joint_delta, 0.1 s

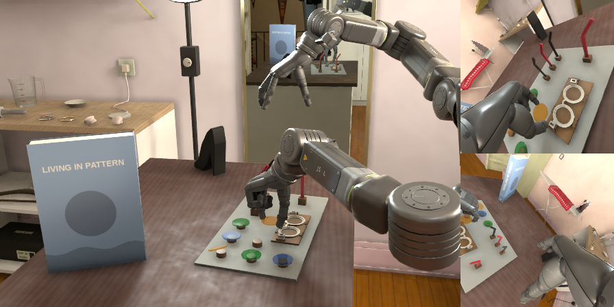R joints 19 107 13 115 97 -69 30, 439 -396 244, 0 0 -100, 100 0 0, 96, tips 15 -12 123, 21 106 124, 4 106 125, -13 107 122, -28 104 102. L joints 91 11 -82 86 68 -60 21, 531 -122 55, 1 -2 -100, -55 84 -2, 23, tips 15 -20 124, 15 -72 126, 6 -44 68, -10 -41 60, -22 -41 54. Torso joints 173. Camera 701 842 541, -8 -94 -32, -99 10 -3

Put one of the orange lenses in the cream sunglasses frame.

R499501501500500501500500 L506456478554412455674497t500498500i501502500m500500502r500500502l500500501
